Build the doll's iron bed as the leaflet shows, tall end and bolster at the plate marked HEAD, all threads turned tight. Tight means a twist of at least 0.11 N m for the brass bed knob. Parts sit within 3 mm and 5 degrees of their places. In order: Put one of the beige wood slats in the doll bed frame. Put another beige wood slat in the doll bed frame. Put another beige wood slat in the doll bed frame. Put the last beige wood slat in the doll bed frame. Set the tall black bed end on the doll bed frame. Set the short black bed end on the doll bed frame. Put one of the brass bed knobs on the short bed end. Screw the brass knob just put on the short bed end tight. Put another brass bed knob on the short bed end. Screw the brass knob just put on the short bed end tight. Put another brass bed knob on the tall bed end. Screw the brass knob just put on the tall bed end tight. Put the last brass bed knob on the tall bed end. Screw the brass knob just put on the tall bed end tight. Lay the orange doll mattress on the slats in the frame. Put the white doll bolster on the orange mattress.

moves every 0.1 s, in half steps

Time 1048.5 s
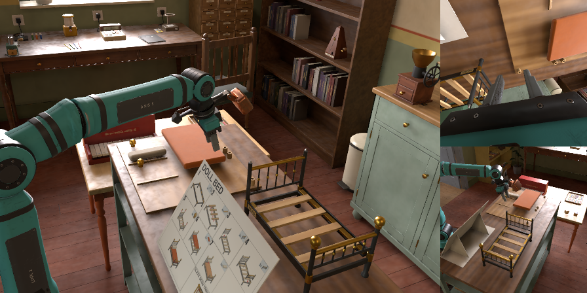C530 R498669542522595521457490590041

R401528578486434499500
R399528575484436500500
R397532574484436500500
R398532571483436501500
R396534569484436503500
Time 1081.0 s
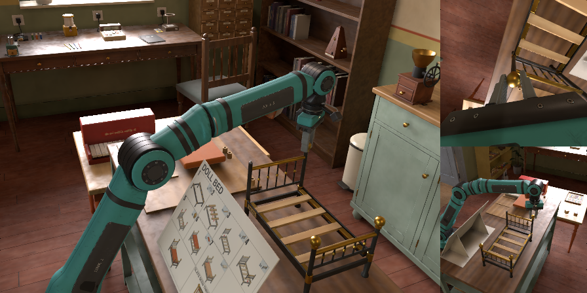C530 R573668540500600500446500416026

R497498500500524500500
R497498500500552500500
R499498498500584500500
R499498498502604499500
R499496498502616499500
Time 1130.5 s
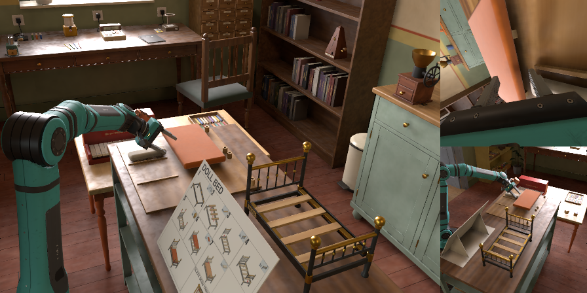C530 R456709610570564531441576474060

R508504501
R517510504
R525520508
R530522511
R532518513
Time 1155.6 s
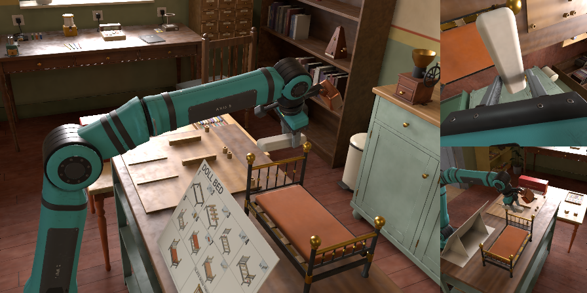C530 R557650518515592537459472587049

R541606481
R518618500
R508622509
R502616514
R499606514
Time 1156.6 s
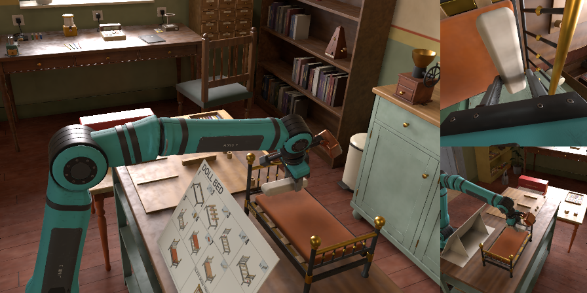C530 R561687519516592536459473587049

hold
hold
hold
R496498501
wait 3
R498502504
R498510507
R498518513
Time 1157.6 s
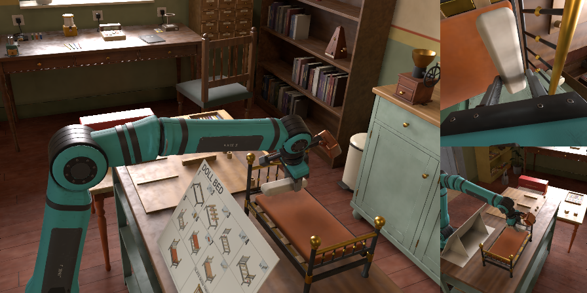C530 R561688520516592536459473587049

R497524515
R498522513
R498518507
R498512501503500500500
R497508500
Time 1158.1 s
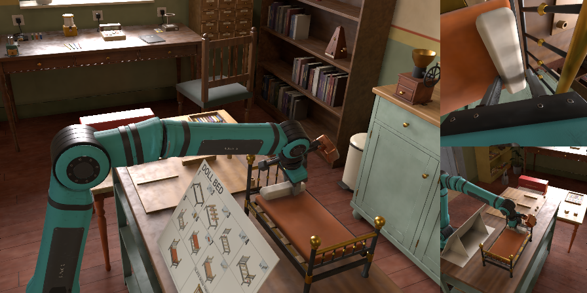C530 R561693522516592537459472587049

R499504498
hold
hold
R497498500
hold
R497498500499500498510
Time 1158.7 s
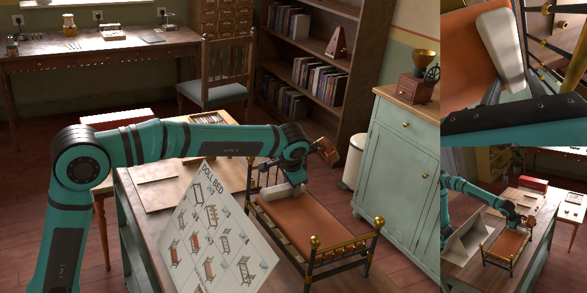C530 R561694522515592537460471587049

R497498500499500498508
R497498500500500500500
hold
hold
hold
R496486495
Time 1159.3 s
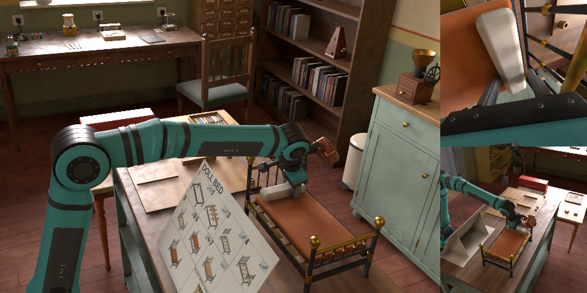C530 R561694522515592537460472587057

R494472490
R490454482
R489442478
R487428472499500498500
R486418468496500498500
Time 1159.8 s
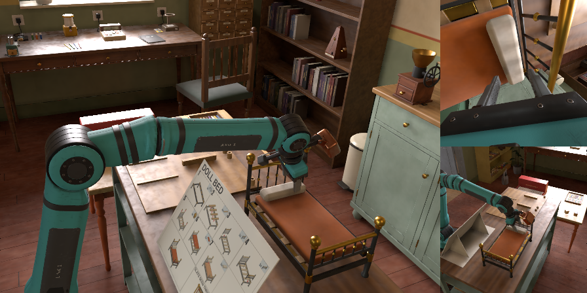C530 R560686519515592537460472587057

R488428473489500496500
R493448482482500491500
R498464491475500489500
R499464490475500489500
R495448481482500491500
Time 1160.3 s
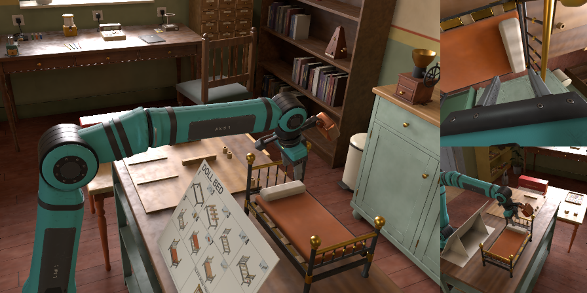C530 R558673514521595524458486590057

R488432473490500495500
R487434475
R489450481
R495476491
R497488497
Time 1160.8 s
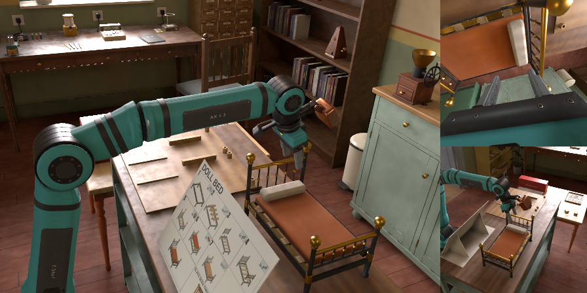C530 R557661509523595520458491590057

hold
hold
hold
hold
hold
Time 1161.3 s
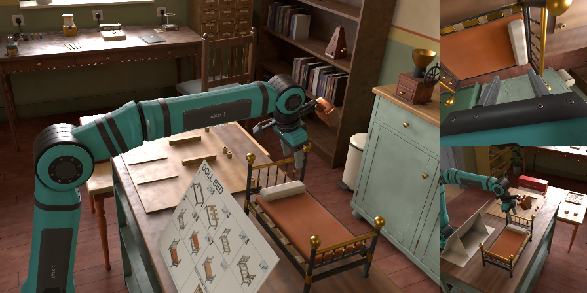C530 R557661509523595520458491590057

hold
hold
hold
hold
hold
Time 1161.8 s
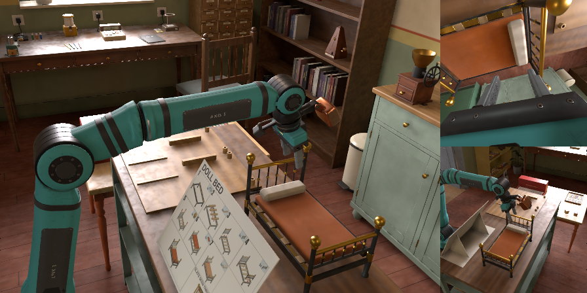C530 R557661509523595520458491590057

done
